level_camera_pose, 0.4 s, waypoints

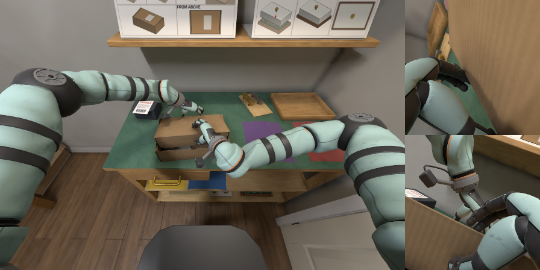R -27 403 321, -52 75 42, -9 -53 84, 45, tips 11 10 105, 18 68 105, 4 68 105. L -52 461 483, -2 95 33, -100 0 -8, 73, tips 13 4 104, 18 -82 105, 3 -82 105. Base. Head 0 43. Camera 536, 0 79 62, 100 0 0
R493601330448575542491447584045t500500500i500500500m500500500 L487615371498595533400500492073t500500500i500500500m500500500 B500500500 E500500

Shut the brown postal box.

R493603330448572547491442581030t497505499 L487615370498595533400500493073i504501500 E499500
